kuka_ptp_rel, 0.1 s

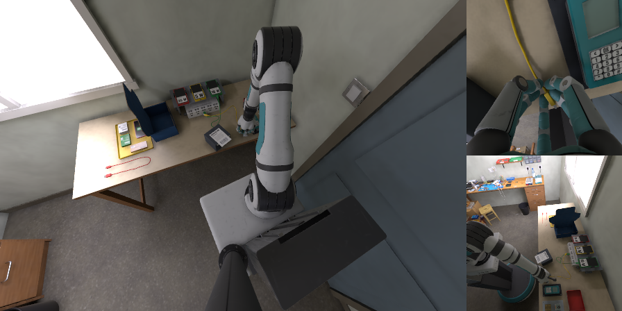R joints 23 40 116 11 19 137, 508 -175 875, 11 2 -99, -98 -15 -11, 18, tips 0 -16 147, 15 -5 146, 11 14 147, -11 14 147, -15 -5 146. Torso joints 766. Base. Camera 0 158 1692, 42 -21 -89, -44 -90 0

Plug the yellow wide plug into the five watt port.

PTP_REL {A1 0.29, A2 -0.64, A3 1.50, A4 -1.31, A5 -0.27, A6 1.97}
GRIP(3.0)
